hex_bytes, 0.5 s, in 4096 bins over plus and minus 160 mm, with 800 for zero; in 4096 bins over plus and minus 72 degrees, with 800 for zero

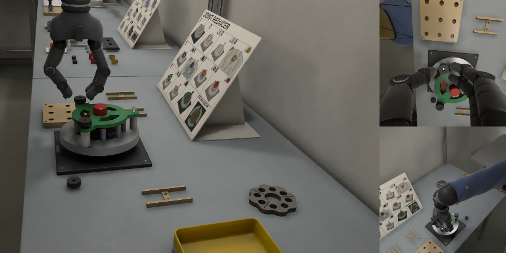R -231 322 882, 0 100 0, 94 0 34, 29, tips 0 -26 176, 15 27 178, -15 24 178. Base. Camera 450, 3 41 91, 100 -8 0

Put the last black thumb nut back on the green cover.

48076B73A7FE7FE481C478007D980080080080080081A7FE800800800
